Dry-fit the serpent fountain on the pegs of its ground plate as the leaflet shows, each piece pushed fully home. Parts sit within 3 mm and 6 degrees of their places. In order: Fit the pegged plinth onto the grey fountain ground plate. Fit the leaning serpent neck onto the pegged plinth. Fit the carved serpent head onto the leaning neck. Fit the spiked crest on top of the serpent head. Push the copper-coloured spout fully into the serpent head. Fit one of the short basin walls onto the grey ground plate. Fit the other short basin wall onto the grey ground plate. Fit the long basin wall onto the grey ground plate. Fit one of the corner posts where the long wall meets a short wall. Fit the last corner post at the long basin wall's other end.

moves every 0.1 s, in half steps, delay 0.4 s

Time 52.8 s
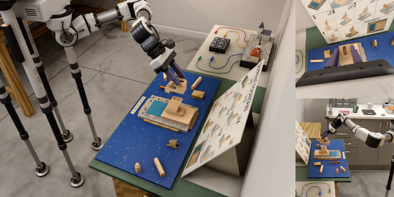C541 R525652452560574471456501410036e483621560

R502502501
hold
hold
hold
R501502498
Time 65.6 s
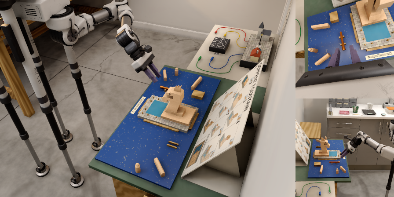C541 R505682496558576472456500410030e457639601

hold
hold
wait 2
R509512497
R516522494
R517526492e509508494
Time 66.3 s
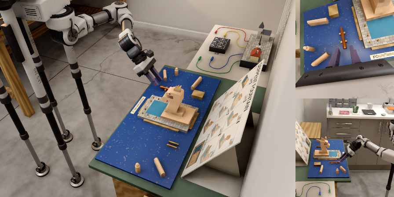C541 R506687497558577472456500410030e455643602

R512522493499500497497
R508514496
R507510497
hold
hold
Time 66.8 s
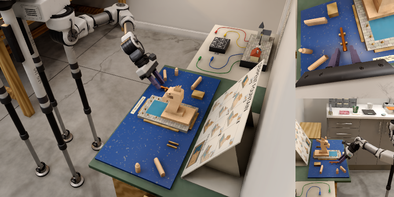C541 R509692496558577472456501410030e457645601

hold
hold
hold
R500500500500500500497
hold
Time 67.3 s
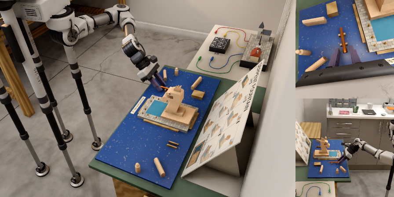C541 R510694495558576472456501410030e457646600

R500500500500500500497
hold
R500500500500500500497
hold
R500500500500500500497
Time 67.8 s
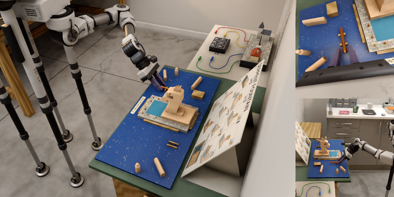C541 R510693495558576472456501410021e457646600

hold
R500500500500500500497
hold
R500500500500500500497
hold
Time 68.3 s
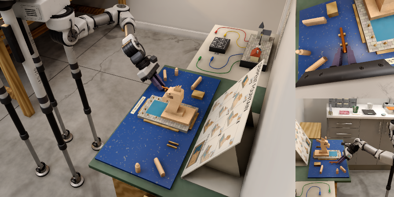C541 R510693495558576472456501410015e457646600

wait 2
R498480499
R495460494
R480442479
R465436462
R454438447502498501500
R451444437
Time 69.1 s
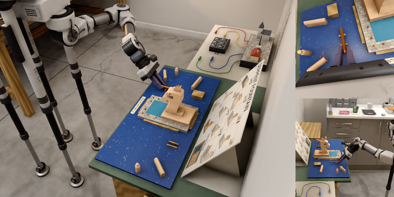C541 R510691495559576472456501410013e457645600

R451450430e562462426
R453456427e560460415
R462464424500498500500e559466410
R476472425e550472413
R496484442
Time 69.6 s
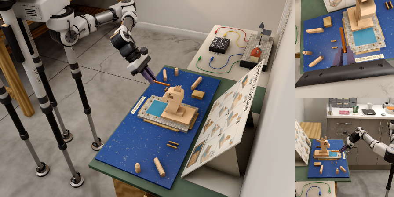C541 R499675483558577473457501410013e467637591

R511496462
R517500482498500499500
R513502492
R507502497
hold
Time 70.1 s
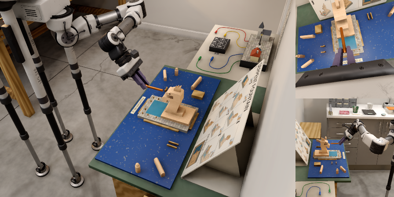C541 R494668465558577474458501409013e481628568

hold
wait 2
R512500493
R523500487
R530500484
R529500486
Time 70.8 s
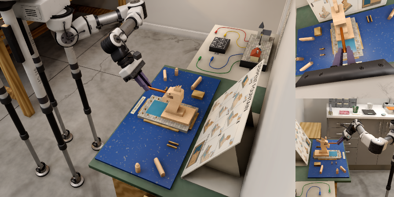C541 R495668463559576473458501409013e481629567

R525500488
R518500491
R511500495
hold
R503500499
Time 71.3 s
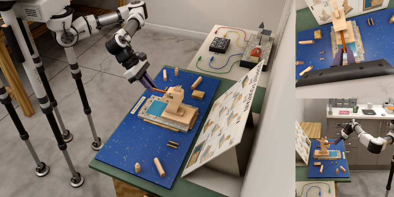C541 R501668460559576473458501409013e482629565

hold
hold
hold
hold
hold
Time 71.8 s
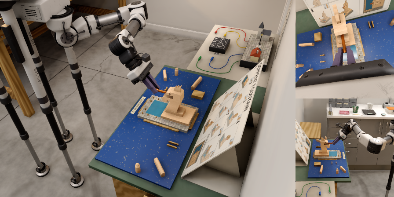C541 R503668459559576473458501409013e482629564

R503500499
R504500498
R504500498
R504500498
R504498498
R504500498
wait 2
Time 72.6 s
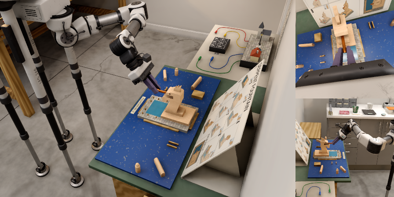C541 R504668459559576473458501409013e482629564

hold
R504498498
R509498497
R512500493
R512500493
R511500495
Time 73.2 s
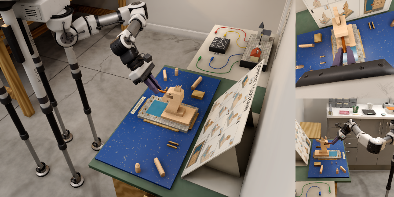C541 R505668459559576473458501409013e483629564

R509500497
hold
R501500498
hold
hold
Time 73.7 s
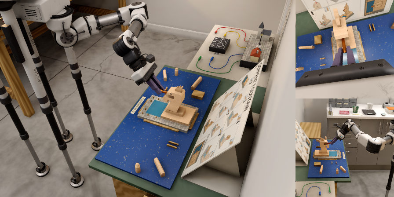C541 R508668457559576473458501409013e483630563

R500500500500500500513
hold
hold
hold
hold
hold
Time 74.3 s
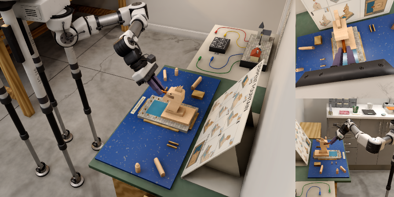C541 R508668457559576473458501409013e483630563

hold
hold
R500500500500500500497
hold
hold
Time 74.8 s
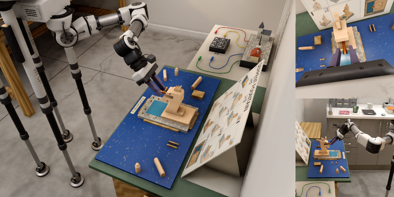C541 R508668457559576473458501409026e483630563

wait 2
R500500500500500500497
hold
R500500500500500500497
hold
R500500500500500500497
hold
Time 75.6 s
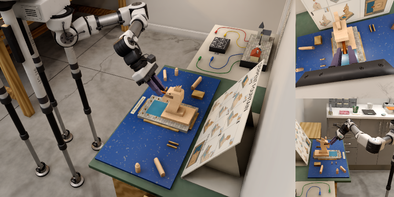C541 R508668457559576473458501409020e483630563

R500500500500500500497
hold
hold
hold
hold
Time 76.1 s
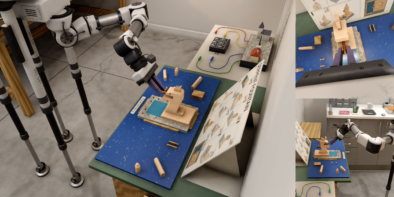C541 R508668457559576473458501409013e483630563

R503500499
hold
R504500498
R504500498
hold
R503500499
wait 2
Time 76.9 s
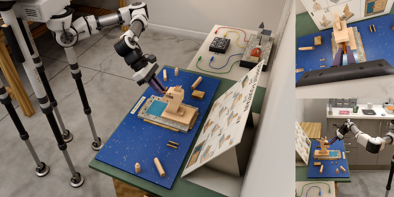C541 R509668457559576473458501409013e483630562

hold
R500500500
R499500502500500500513
hold
hold
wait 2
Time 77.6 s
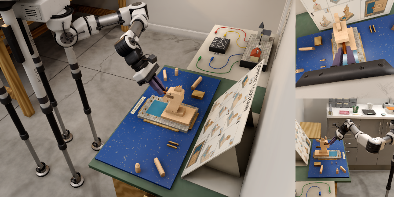C541 R509668457559576473458501409013e483630562

hold
hold
hold
R492478502
R482458498500502500505
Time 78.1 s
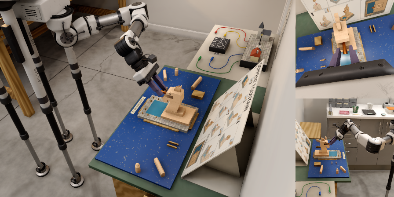C541 R509668457559576473458501409026e483630562

R476456467500510500500
R475470427500520500500
R481494400498528499500
R486514389498532499500
R490528390498536499500
R494534392498538499500
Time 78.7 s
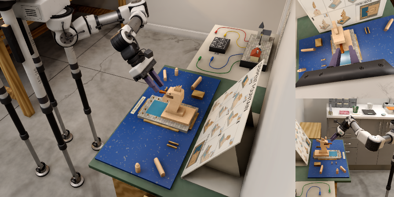C541 R505660450557576469451501413031e484626557

R494538395498540499500
R495542397498540499500
R496546398497538498500
R498550400497536498500
R501556402497534501500
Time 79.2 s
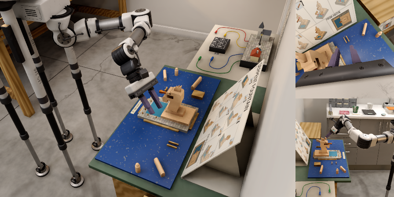C541 R502667421544576452426501433031e488631539

R503558410497530501500
R503550432498522499500
R503540456498514499500
R504526476
R503516488498502499500
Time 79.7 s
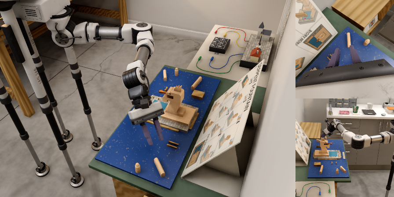C541 R501679398528575441410500457031e488638525

R503506495
hold
hold
hold
hold
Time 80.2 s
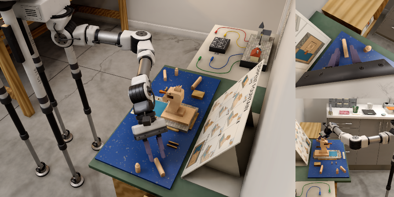C541 R502687389524574437406500465031e487644516

R503514492
R507528486
R507532483
R506526487
R504516491
R503510492
hold
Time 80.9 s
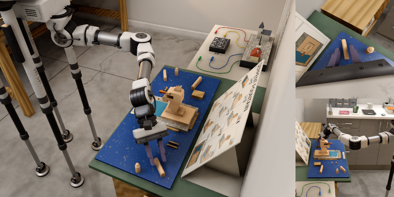C541 R503691387524574438406500465031e486646514

hold
hold
R500500500501500498485
hold
R500500500
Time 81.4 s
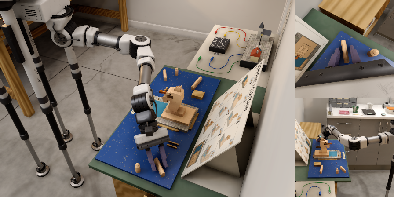C541 R503694385524574437406500465031e485648512

hold
hold
hold
hold
hold
R500500500500500500497
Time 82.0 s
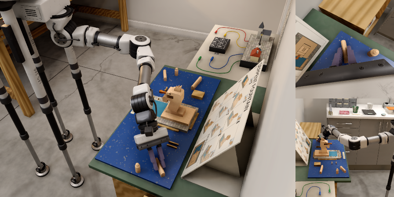C541 R503694385524574438406501465016e485648512

R500500500499502502496
hold
R500500500500500500500
R500500500
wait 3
R499480504500498500500
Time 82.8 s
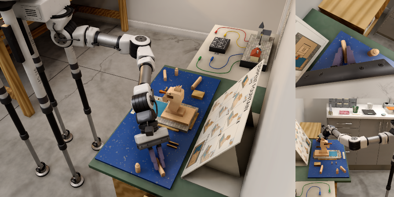C541 R503694385523574437406501466013e485648512

R498460513500494500500
R496446541500484500500
R493448568500476500500
R494456588500470500500e511464566
R494466595500468500500e508472571
R493476596500466500500e505482564
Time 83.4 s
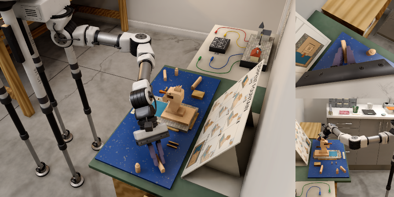C541 R503689387526574438407501463013e486646513

R492484594502464501500
R492490594502464501500
R494490595500464500500
R493500599500464500500
R492508601502464501500
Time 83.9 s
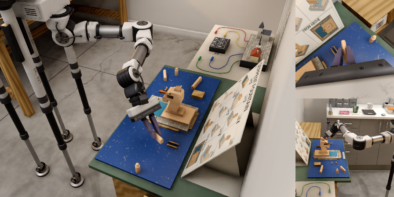C541 R502679410542574447421501438013e488639529

R491522598502468501500
R491532588502472501500
R495536562502480501500
R496534534502488501500
R498526513
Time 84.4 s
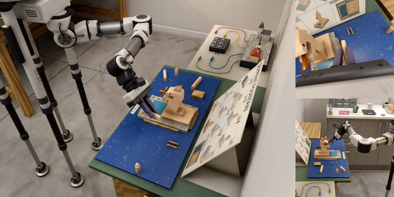C541 R500678436557574463445501416013e488637544

R499516504
R500508500
hold
hold
hold
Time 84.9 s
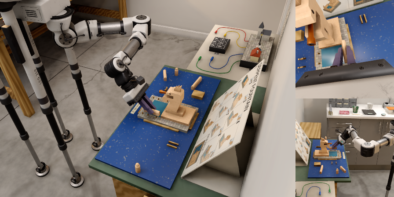C541 R499686447560574471456501410013e486641552

hold
R500502500
R501506498
R501508498
R498508499500498500500
R499508502
R500508500
R500508500
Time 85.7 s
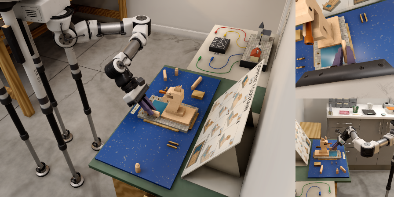C541 R499687447560574471456501410013e486642551

R500510500
R500510500
R500508500
hold
hold
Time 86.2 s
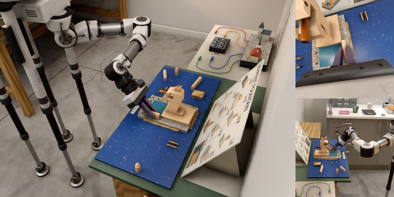C541 R498689447561574471457501410013e486643551

R500504500500500500513
hold
hold
hold
hold
hold
